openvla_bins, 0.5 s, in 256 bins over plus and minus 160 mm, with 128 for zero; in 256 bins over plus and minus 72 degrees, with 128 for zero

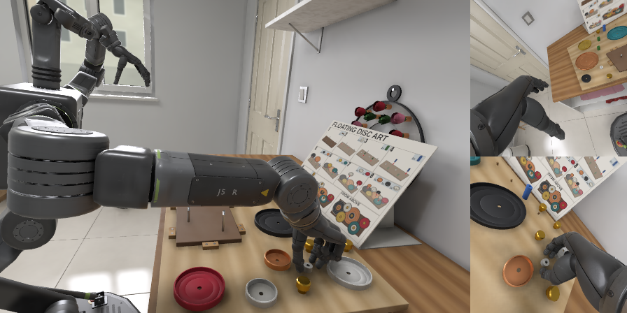R 149 217 516, -8 96 28, 86 -8 51, 29, tips 15 25 124, 24 68 125, 6 69 125, -10 41 66, -21 39 60. L -414 -297 1018, -7 96 27, -89 7 -46, 96, tips 15 12 123, 21 -106 124, 4 -106 125, -13 -107 122, -28 -104 102. Base. Camera 372, 7 -96 -27

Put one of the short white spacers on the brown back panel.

128 130 128 128 128 128 52 128 132 128 128 124 129 128 124 128 128 128 128 128 128 128 128 128 128 128 128 128 255 128 128 128 128 128 128 128 128 128 128 128 128 128 128 128 128 128 128
